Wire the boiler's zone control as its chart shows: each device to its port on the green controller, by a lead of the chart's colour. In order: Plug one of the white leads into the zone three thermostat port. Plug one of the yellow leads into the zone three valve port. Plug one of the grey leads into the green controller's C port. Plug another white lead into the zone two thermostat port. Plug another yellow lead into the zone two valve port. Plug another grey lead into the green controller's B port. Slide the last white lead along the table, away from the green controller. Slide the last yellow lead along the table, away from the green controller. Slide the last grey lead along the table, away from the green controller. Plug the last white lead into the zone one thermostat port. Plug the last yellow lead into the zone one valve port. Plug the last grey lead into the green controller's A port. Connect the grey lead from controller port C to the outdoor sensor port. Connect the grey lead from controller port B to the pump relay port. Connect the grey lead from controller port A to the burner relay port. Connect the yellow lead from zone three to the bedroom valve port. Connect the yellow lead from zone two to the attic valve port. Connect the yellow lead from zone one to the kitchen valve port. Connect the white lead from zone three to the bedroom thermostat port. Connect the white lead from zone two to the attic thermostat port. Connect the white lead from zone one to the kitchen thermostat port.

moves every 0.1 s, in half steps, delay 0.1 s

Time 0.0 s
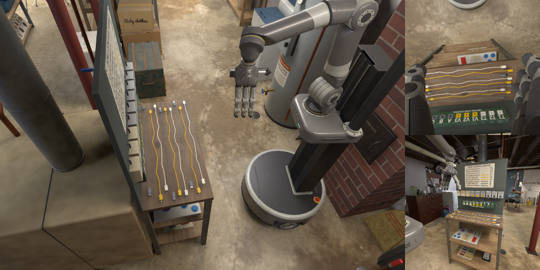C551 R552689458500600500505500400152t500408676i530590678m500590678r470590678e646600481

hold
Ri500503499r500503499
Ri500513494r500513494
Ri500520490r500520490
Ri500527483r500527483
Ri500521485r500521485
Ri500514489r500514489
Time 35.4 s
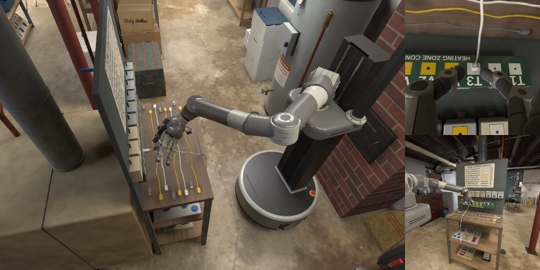C551 R457744437433570476528494404024t500475676i530625657m500523678r470625657e584674402

R526474526499496498500e502474501
R528488503502488499500
R533498483504480499500
R548504464506470498500
R561506450508462498500e520482488
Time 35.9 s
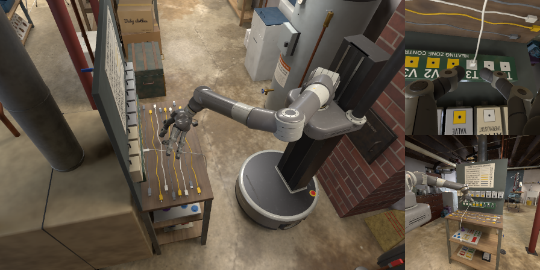C551 R466739439436571470539496408024t500475676i530625657m500523678r470625657e586668401

R568504444508456498500e520486488
R571506443507452496500e516484491
R571508441507450496500e513484494
R573506440508450498500e515484494
R573506440507452496500e520484490
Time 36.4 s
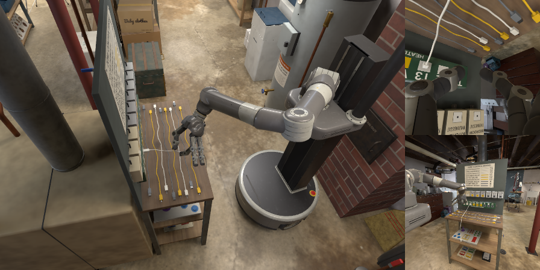C551 R486741423455575452574502433024t500475676i530625657m500523678r470625657e592664398

R572506439507452496500e518490491
R566512440507450496500
R561518444508450498500
R546534450508450498500
R530550459507452496500
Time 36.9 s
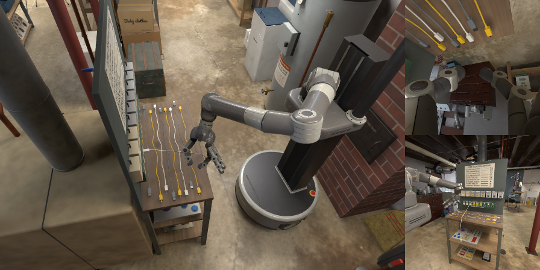C551 R505745406481580443596504474024t500475676i530625657m500523678r470625657e598662395

R512568468507452496500e468550511
R503576472508452498500e463566514
R500574477508458498500
R499564482506466498500
R499544488504476499500
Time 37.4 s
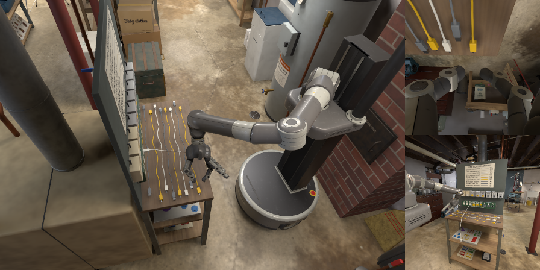C551 R508764398508584447598502518024t500475676i530625657m500523678r470625657e590675398

R498526492502486499500
R499512496500494500500
hold
hold
R502512499
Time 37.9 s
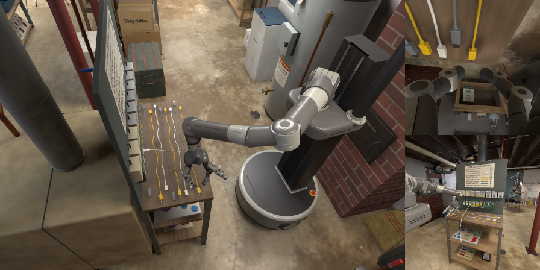C551 R508769397514585449596501527024t500475676i530625657m500523678r470625657e587680400

R502526499501500502500
R502538501
R502540501
R501532502
R501520502t500504500m500496500
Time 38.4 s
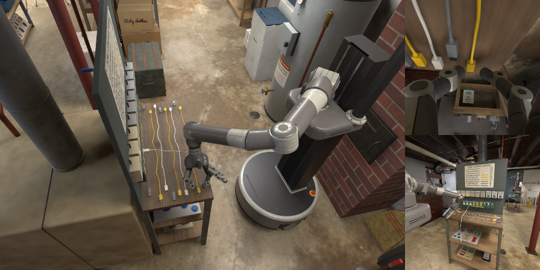C551 R508777397513585449596502527024t500475676i530625657m500523678r470625657e587685400

R500510500t500505500
Rt500505500m500495500
Rt500505500m500495500
Rt500505500m500495500
Rt500505500m500495500
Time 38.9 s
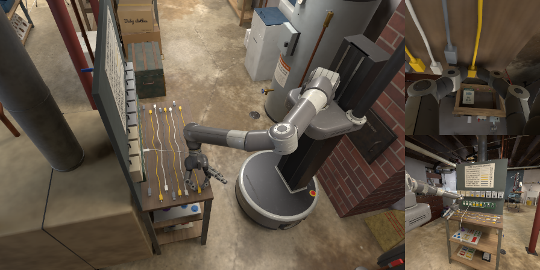C551 R508779397513585449596502527013t500480676i530625657m500517678r470625657e587686400

Rt500501499m500498499
Rt500501499i500498502m500497499r500497502
R500500500i500497503r500496503
R500490500t500502499i500496503r500496503e505500496
R502478499i500497503m500498499r500495504
R515474502500500506500
R529478509495500514500i500496503r500496503
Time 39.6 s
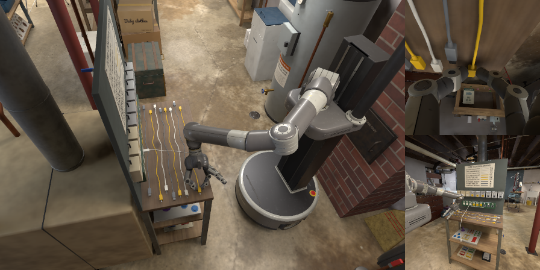C551 R508777397513585449596502527012t500481676i530620661m500516678r470620661e587686400

R553492512491500521500i500498502
R568504514491500527500e579508455
R562514514492502525500i500498501r500499501
R545524512495500518500i500501499
R523526508494498508500i500500499
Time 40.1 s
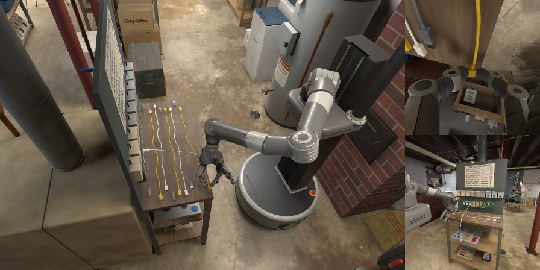C551 R522775400495582444594524525012t500481676i530618663m500516678r470616664e604685390

R507522502490496501500i500498501
R499518504480492495500
R497516505471490491500
R495514505468488490500
R497510505473490493500
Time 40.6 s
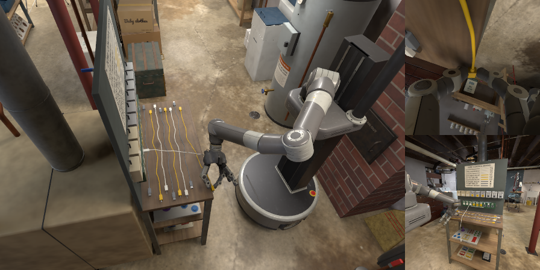C551 R525781401497573431592529526012t500481676i530615664m500516678r470615664e596686394

R499508502484494496500
hold
hold
Rt500503500i500501500m500494498
Rt500509497i500499501m500484494r500498501
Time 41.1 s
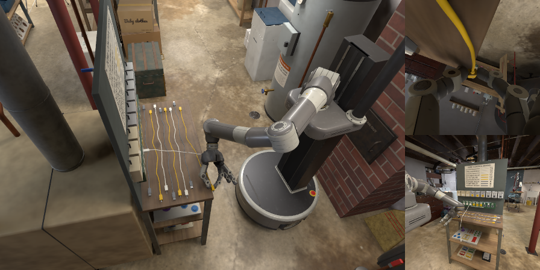C551 R525782401502563422592530527012t500481675i530615664m500516678r470615664e586684401

R501504498t500517493i500494504m500474487r500494504
R501500498t500521491i500492505m500469484r500492505
R501492498i500492505r500492505e505502496
R500480500t500519492i500492505m500473486r500492505
R500472500t500513495i500492505m500481491r500492505
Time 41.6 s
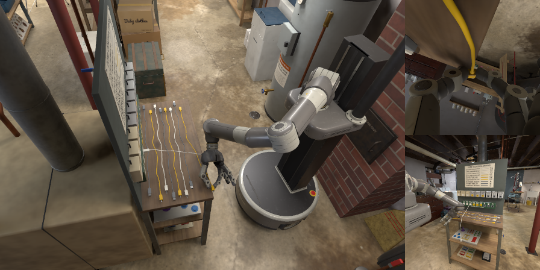C551 R525781401502563422592530527008t500482675i530609669m500514677r470608669e586684400

R499466496501500498500t500509497i500492505m500486495r500492504
R497456488501502496500i500492504r500492504
R497444480501504496500t500509497m500486494r500494503
R497428474503504495500t500510496m500484493
R493412469502506493500t500512495i500498501m500481491e529444486
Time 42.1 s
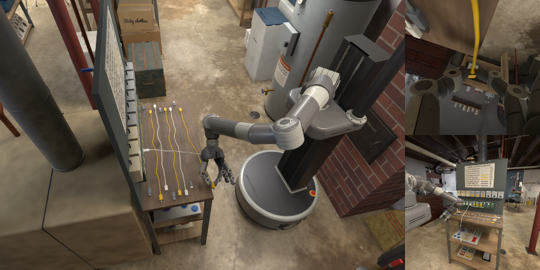C551 R524770399503563423593527525010t500482676i530597675m500515678r470596676e589676399

R492404465502506491500t500514494m500478490
R494404462504506491500t500517493m500475488
R494400462504506491500t500518492m500472486
R494400462502506491500t500520491m500469484e531436500
R492402463502506491500e530442502
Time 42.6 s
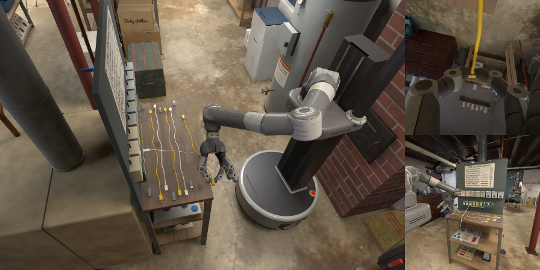C551 R522744389503566425596519520009t500483675i530595676m500515677r470595676e598657396

R492402463502506491500e530446504
R492400463502506491500e531446506
R492402463504506491500e527446509
R492402463504506491500e524448512
R492402465502506491500e523452514
